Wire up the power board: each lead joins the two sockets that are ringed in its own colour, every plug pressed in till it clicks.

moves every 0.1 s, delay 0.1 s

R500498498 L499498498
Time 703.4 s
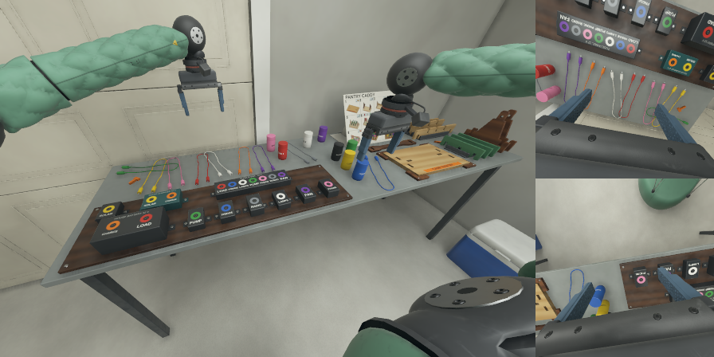C537 R584572373500600500407500464110e677504288 L445554417500600500407500463110e369527319 E479537

hold
R500495499e499500508 L500495499e506499504
R499490499e499496508 L500490499e506494505
R499485498e500491508 L500485498e505489504
R500482498e500488508 L499482498e505487504
R500479498e500485508 L499479498e505484504
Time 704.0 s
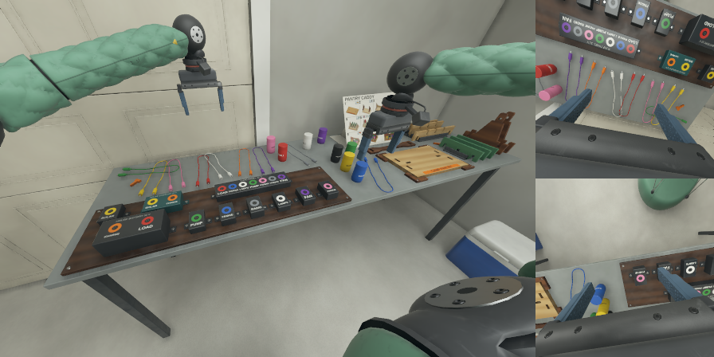C537 R584572373500600500407500463110e677504287 L445554417500600500407500463110e369527319 E479537

R500475498e499483508 L499476498e506481505
R499472498e499481508 L499472499e507478505
R499474499e499482508 L500473499e507479505
R500476499e499482508 L500475498e506480505
R500477498e500483508 L499478498e505482504
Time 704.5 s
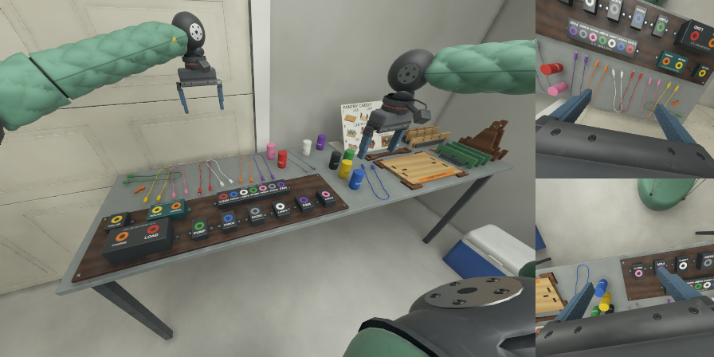C537 R584571373500600500407500464110e677505287 L445552417500600500407500463110e369528319 E479537

R499476498e500482508 L499477499e505481504
R499474498e499481508 L499475498e506479504
R500476498e499483508 L500477498e506481504
R500478498e500484508 L499478498e506483505
R500477499e500483509 L500477498e506482505
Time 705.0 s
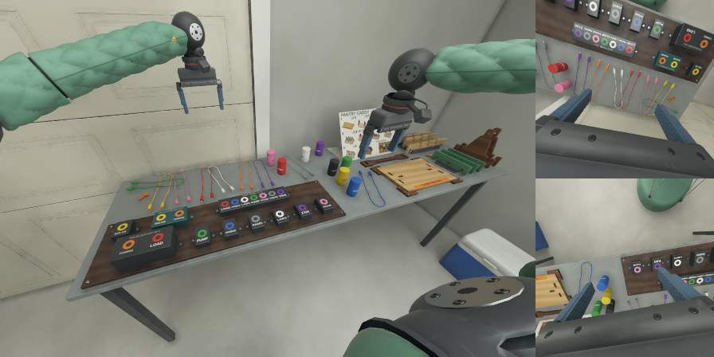C537 R584571373500600500407500463110e677504287 L445552417500600500407500463110e369527319 E479537

R499476499e499482509 L499476498e506480505
R499477498e499483509 L499477499e506481505
R500479498e500483508 L499479498e506482505
R500476498e499482508 L500477498e506480505
R500476498e499483509 L500477498e506481505
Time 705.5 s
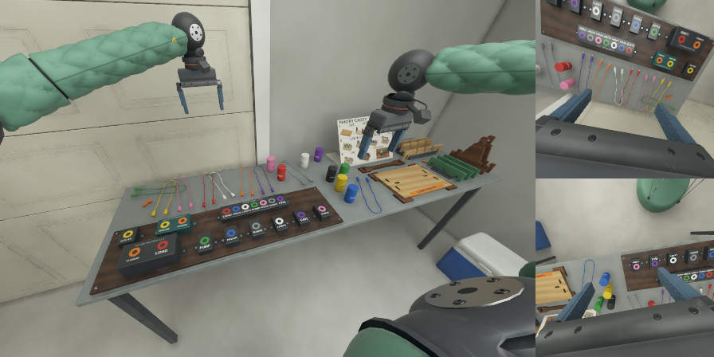C537 R584571373500600500407500463110e677505287 L445553417500600500407500463110e369528319 E479537

R499476498e499483509 L499476498e507480505
R499478498e499484509 L499477498e507482505
R500478498e499484509 L499478499e507482505
R500479498e500484509 L500479498e506483505
R500476498e499482509 L500477498e506481505
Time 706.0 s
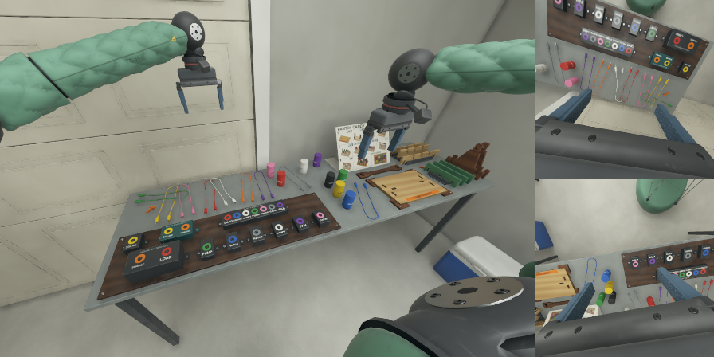C537 R584571373500600500407500464110e677504287 L445553417500600500407500463110e369527319 E479537

R499476498e499482509 L499476498e507481505
R499476498e499483509 L499476498e507480505
R499478498e499485510 L499478498e507482505
R500479498e500485509 L499479498e507483505
R500478498e500484509 L499478498e507483505
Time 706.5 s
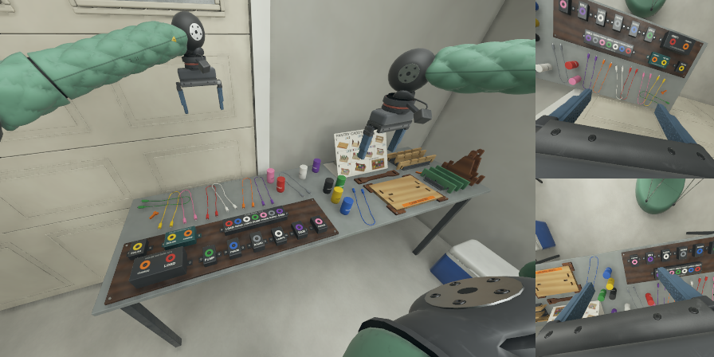C537 R584571373500600500407500464110e677504287 L445552417500600500407500463110e369526319 E479537

R500477498e499483509 L500477498e507481505
R499478498e499484510 L500478498e507482505
R499479498e499484510 L499479498e507483505
R500479498e499484510 L499479498e507483505
R500481498e500485510 L499481498e506484505
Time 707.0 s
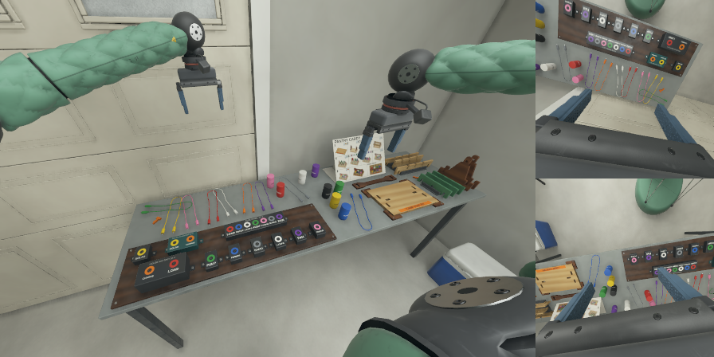C537 R584571373500600500407500464110e676503286 L445552416500600500407500463110e369527318 E479537

R500484498e500487511 L499485498e506486505
R499488498e500492510 L499489498e506490505
R499493498e499498510 L499494498
hold
hold
